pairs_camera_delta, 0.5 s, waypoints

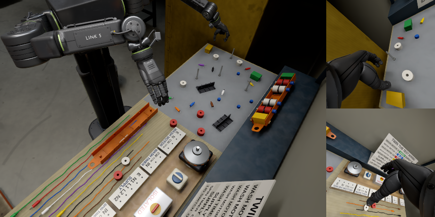R -20 -57 683, -1 61 79, 57 65 -49, 81, tips 13 -10 103, 18 89 104, 3 90 105, -11 90 102, -24 88 86. L 355 -432 1305, -1 61 79, -100 -1 -1, 52, tips 13 -8 105, 20 -72 106, 5 -72 105, -8 -34 56, -18 -33 50. Base. Camera 1748, 1 -61 -79

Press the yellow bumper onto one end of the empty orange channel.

R: position x=+0 y=+0 z=+0 rotation rx=-0.1 ry=+0.0 rz=+0.0 | L: position x=-49 y=-7 z=+56 rotation rx=-0.3 ry=+13.8 rz=+17.8 grip=-1 thumb thumb_x=+0 thumb_y=+0 thumb_z=+0 index index_x=+0 index_y=+0 index_z=+0 middle middle_x=+0 middle_y=+0 middle_z=+0 ring ring_x=+0 ring_y=+0 ring_z=+0 little little_x=+0 little_y=+0 little_z=+0 | base forward=+0 left=+0 turn_left=+0.0
